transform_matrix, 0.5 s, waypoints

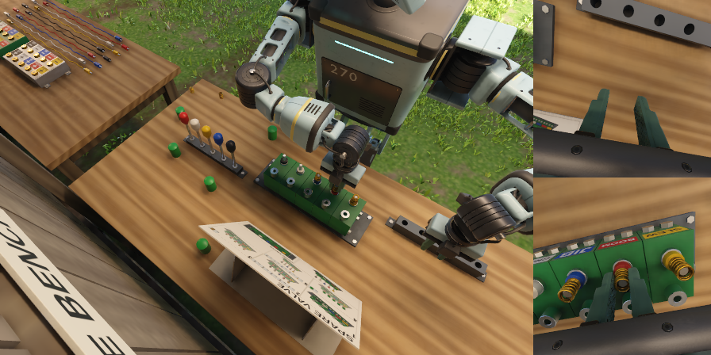R 382 106 130, 0 0 -100, 1 100 0, 17. L 431 403 171, 0 -1 -100, 0 100 -1, 32. Base. Camera 848 210 904, -41 -33 -85, -58 81 -3
right matrix: -1.000 0.014 -0.004 0.382 0.014 1.000 0.002 0.106 0.004 0.002 -1.000 0.130; gripper: 0.017
left matrix: -1.000 -0.001 0.001 0.431 -0.001 1.000 -0.007 0.403 -0.001 -0.007 -1.000 0.171; gripper: 0.032
base: 0.000 0.000 0.000

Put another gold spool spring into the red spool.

right matrix: -1.000 0.014 -0.004 0.382 0.014 1.000 0.002 0.106 0.004 0.002 -1.000 0.128; gripper: 0.035
left matrix: -1.000 -0.001 0.001 0.431 -0.001 1.000 -0.008 0.403 -0.001 -0.008 -1.000 0.170
